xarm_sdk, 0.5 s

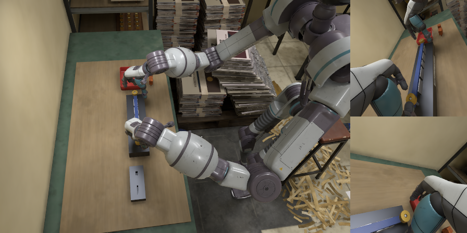R 760 -140 109, 1 1 -100, 74 -67 0, 68, tips 22 -2 153, 22 118 155, 9 54 93. L 771 150 106, 1 -1 -100, -51 86 -1, 19, tips 24 -31 134, 25 -86 136, 9 -54 93. Camera 774 794 1126, -14 -59 -80, -99 16 6
right.set_servo_cartesian([760.5, -139.7, 109.2, -179.9, -0.9, 47.7])
right.set_gripper_position(486)
right.move_thumb(21.9, -2.3, 153.4)
right.move_index(21.7, 118.3, 155.0)
right.move_middle(8.5, 54.0, 92.6)
left.set_servo_cartesian([770.6, 149.8, 105.6, -179.5, 0.2, -149.2])
left.set_gripper_position(132)
left.move_thumb(24.2, -30.9, 133.6)
left.move_index(25.2, -85.5, 135.7)
left.move_middle(8.7, -54.1, 92.7)

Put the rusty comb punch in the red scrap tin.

right.set_servo_cartesian([736.4, -175.4, 147.2, -178.0, -10.3, 55.5])
right.set_gripper_position(283)
right.move_thumb(21.9, 18.0, 153.3)
right.move_index(21.8, 97.5, 154.9)
right.move_middle(8.6, 53.9, 92.5)
left.set_servo_cartesian([750.4, 158.0, 152.8, -176.5, -6.1, -138.8])
left.set_gripper_position(256)
left.move_thumb(21.2, -19.4, 141.4)
left.move_index(22.5, -97.9, 145.1)
left.move_middle(8.8, -54.2, 92.6)
